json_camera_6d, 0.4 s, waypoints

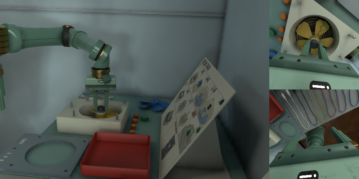R -300 46 438, -3 95 31, -37 28 -89, 110. L -128 66 917, -3 95 31, -99 1 -15, 27. Base. Camera 1205, 3 -95 -31
{"right": {"position": [-0.300, 0.046, 0.438], "rotation": [0.929, 0.145, -0.341, -0.369, 0.280, -0.886], "gripper": 0.110}, "left": {"position": [-0.128, 0.066, 0.917], "rotation": [0.147, 0.314, -0.938, -0.989, 0.013, -0.150], "gripper": 0.027}, "base": [0.000, 0.000, 0.000]}

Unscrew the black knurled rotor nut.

{"right": {"position": [-0.299, 0.047, 0.438], "rotation": [0.929, 0.145, -0.341, -0.369, 0.280, -0.886], "gripper": 0.110}, "left": {"position": [-0.127, 0.065, 0.918], "rotation": [0.898, 0.164, -0.408, -0.438, 0.268, -0.858], "gripper": 0.000}, "base": [0.000, 0.000, 0.000]}
